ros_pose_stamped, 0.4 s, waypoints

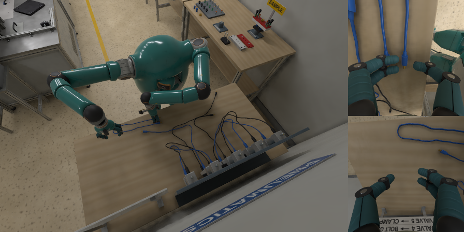R 345 -421 176, 1 0 -100, 0 100 0, 50, tips 0 -34 146, 12 33 147, -12 33 147. L 252 -150 22, 2 13 -99, -99 15 0, 26, tips 0 22 129, 12 -21 131, -12 -21 131. Base. Camera 750 -252 974, -42 20 -88, 40 92 2
right_pose: {position: {x: 0.3449, y: -0.4206, z: 0.1760}, orientation: {x: 0.000, y: 1.000, z: -0.002, w: 0.004}}
right_gripper: {position: 0.0498}
right_thumb: {thumb_x: 0.0000, thumb_y: -0.0338, thumb_z: 0.1456}
right_index: {index_x: 0.0115, index_y: 0.0330, index_z: 0.1466}
right_middle: {middle_x: -0.0115, middle_y: 0.0331, middle_z: 0.1466}
left_pose: {position: {x: 0.2517, y: -0.1500, z: 0.0223}, orientation: {x: -0.649, y: 0.758, z: 0.044, w: 0.051}}
left_gripper: {position: 0.0264}
left_thumb: {thumb_x: 0.0000, thumb_y: 0.0225, thumb_z: 0.1293}
left_index: {index_x: 0.0115, index_y: -0.0212, index_z: 0.1307}
left_middle: {middle_x: -0.0115, middle_y: -0.0210, middle_z: 0.1306}
base: {forward: 0.0000, left: 0.0000, turn_left: 0.000}

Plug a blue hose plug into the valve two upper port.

right_pose: {position: {x: 0.3450, y: -0.4206, z: 0.1760}, orientation: {x: 0.000, y: 1.000, z: -0.002, w: 0.004}}
right_gripper: {position: 0.0504}
right_thumb: {thumb_x: 0.0000, thumb_y: -0.0341, thumb_z: 0.1456}
right_index: {index_x: 0.0115, index_y: 0.0334, index_z: 0.1467}
right_middle: {middle_x: -0.0115, middle_y: 0.0334, middle_z: 0.1467}
left_pose: {position: {x: 0.2526, y: -0.1521, z: 0.0106}, orientation: {x: -0.649, y: 0.758, z: 0.044, w: 0.050}}
left_thumb: {thumb_x: 0.0000, thumb_y: 0.0226, thumb_z: 0.1298}
left_index: {index_x: 0.0115, index_y: -0.0218, index_z: 0.1309}
left_middle: {middle_x: -0.0115, middle_y: -0.0208, middle_z: 0.1304}
base: {forward: -0.0001, left: 0.0000, turn_left: 0.000}
